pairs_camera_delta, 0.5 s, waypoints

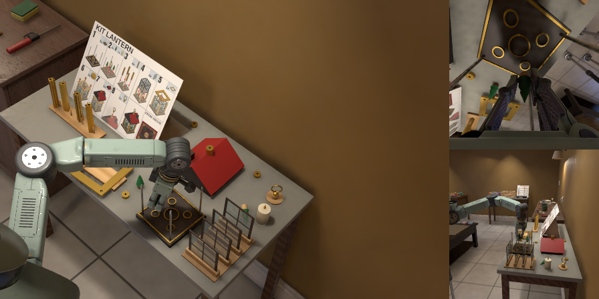R -202 152 1720, -32 57 76, -24 72 -65, 24. Base. Camera 1504, 8 -65 -75

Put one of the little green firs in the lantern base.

position x=-6 y=+18 z=+18 rotation rx=+0.0 ry=-0.3 rz=-0.4 grip=-2
